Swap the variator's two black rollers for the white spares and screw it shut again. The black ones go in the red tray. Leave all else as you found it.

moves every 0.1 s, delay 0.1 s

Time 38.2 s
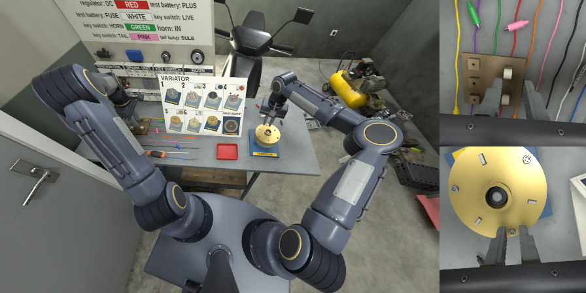C559 R562646369500600500409500542016e602583301 L393651375500600500502500400029e424554313 E517559

R500499498500561500500
R500499499500561500500
R500499499500562500500e495492499
R501499499500563500500
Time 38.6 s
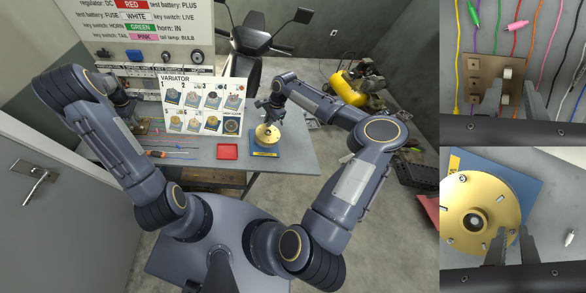C559 R562646369500600500475500597016e600578301 L394650375500600500502500400029e424554313 E517559

R501500498500562500500
R501499498500562500500
R500499499501561500500e494492498
R501499499501562500500
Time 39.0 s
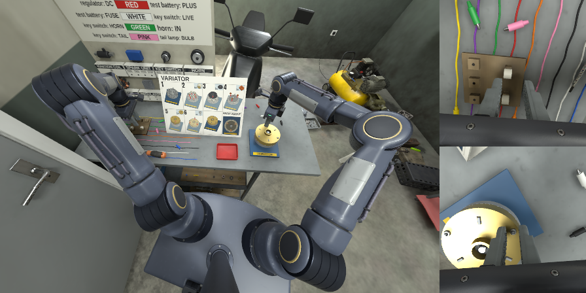C559 R562646369500600500560500580016e597574300 L394651375500600500502500400029e424554313 E517559

R501499499500562500500
R500498499500561501500e492492499
R500499499500562501500
R501500498500562500500
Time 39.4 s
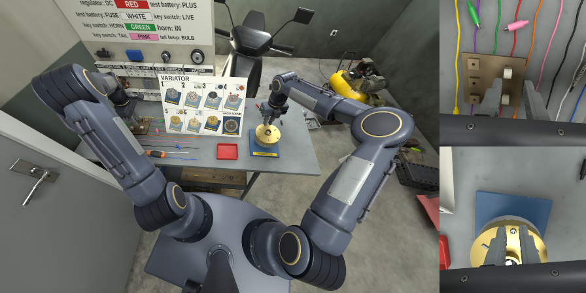C559 R562646369500600500600500504016e594570299 L394650375501600500502500400029e424554313 E517559

R501499498500562500500e491491499
R500499498500562500500
R501499499500562500500
R501500499501561500500
